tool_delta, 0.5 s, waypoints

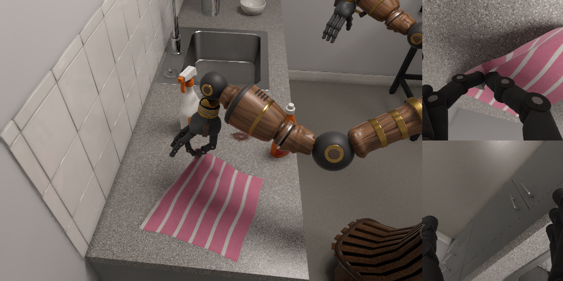R 573 712 1353, 0 100 0, -78 0 -63, 126, tips 0 -75 145, 23 74 147, 0 74 147, -23 74 147. L -35 746 663, -18 97 -15, 98 18 -4, 0, tips 0 0 143, 23 -82 143, 0 -17 145, -23 -80 144. Camera 878, 0 72 69, 100 0 0

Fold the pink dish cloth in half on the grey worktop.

R500500500500500500500 L488528486493504464500t500492496i500504502m500512496r500502501
